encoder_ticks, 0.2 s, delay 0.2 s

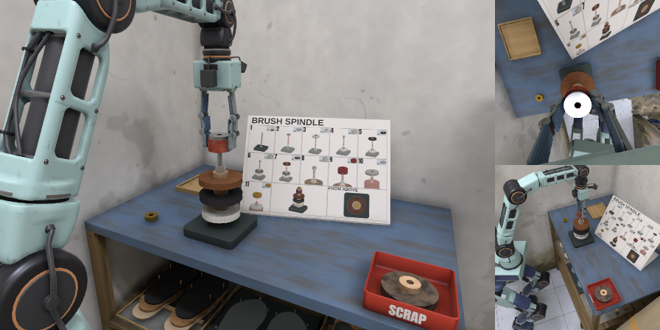R joints -20 18 9 76 -3 86 2, 475 218 249, 1 0 -100, 44 -90 0, 56. Torso joints 238. Base. Camera 22 -424 443, 61 72 -31, 76 -65 0
1825,2252,2149,2907,2015,3031,2073,56,238,0,0,2048

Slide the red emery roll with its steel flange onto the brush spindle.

1826,2252,2149,2921,2016,3018,2073,52,238,0,0,2048
